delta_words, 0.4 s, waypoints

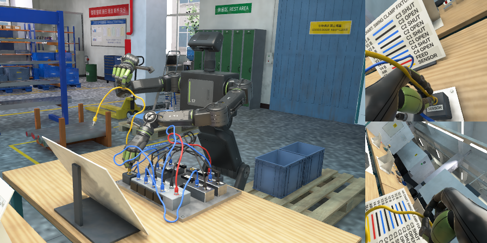R -241 183 1356, -17 79 -59, 12 -57 -81, 0, tips 18 36 107, 19 51 108, 7 45 63, -10 43 56, -22 42 51. L -214 517 1364, -12 99 -3, 46 9 88, 2, tips 16 -38 125, 24 -56 125, 6 -54 124, -10 -40 66, -22 -39 60. Base. Camera 612, 1 23 97, 100 -3 0

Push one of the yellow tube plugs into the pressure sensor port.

R left 1 near 1 tipaway 0 open 1t501507496i501493496m500500501r500500500l500500500 L right 2 down 14 away 2 tipaway 1 open 3t499500499i500500500m500495504r499500500l500499500 B500500500
